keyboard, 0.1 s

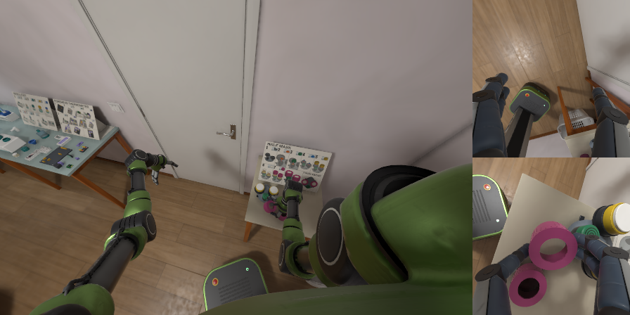R 216 952 362, -39 89 23, -13 -30 95, 60, tips 0 -38 145, 12 40 147, -12 39 146. L -419 802 507, -1 100 4, 63 -3 78, 126, tips 0 75 145, 12 -74 147, -12 -74 147. Base. Camera 1833, 0 79 62, 100 0 0

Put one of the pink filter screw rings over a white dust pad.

R> d2 r6 w1 i2 q5 j2 x15
